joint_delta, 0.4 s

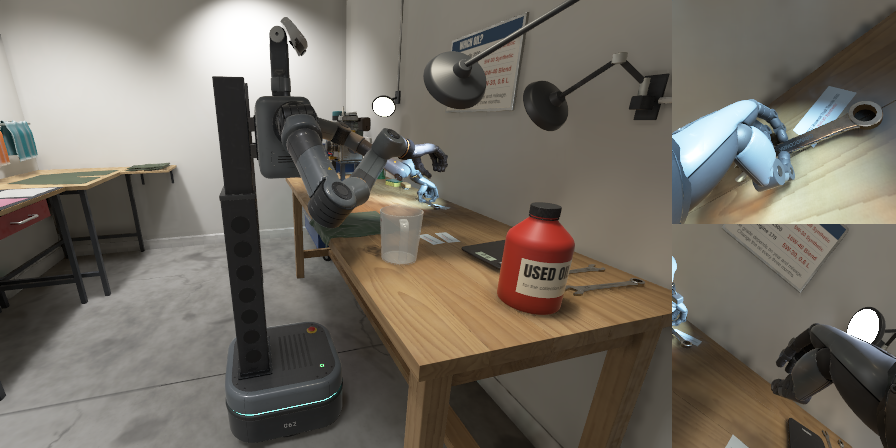R joints 4 55 -26 140 -3 -56 58, 533 -169 222, 56 10 -82, 81 13 57, 20, tips 17 29 124, 25 65 125, 6 65 124, -14 66 121. L joints 69 45 -93 67 51 -38 69, 748 218 2, 0 0 -100, -100 -10 0, 5, tips 17 -30 107, 25 -60 109, 6 -44 70, -13 -41 62. Torso joints 636. Base. Camera -53 -1161 389, 23 92 -31, 97 -24 0

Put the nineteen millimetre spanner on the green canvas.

L512519509526508483493495t501493498i499506498m500500501r500500500 B500500500
